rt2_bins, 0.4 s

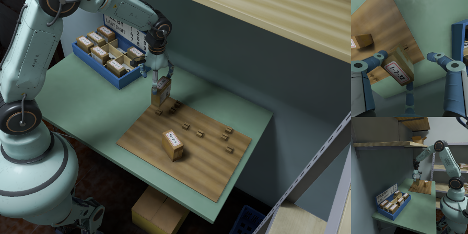R 432 -205 195, 1 -1 -100, 87 50 0, 94, tips 0 -60 146, 43 25 147, -46 28 147. Base. Camera -302 -671 1047, 57 28 -78, 53 -85 8

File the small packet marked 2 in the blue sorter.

0 138 157 125 129 128 186 93 128 128 128 128 128 128 128 128 128 128 128 128
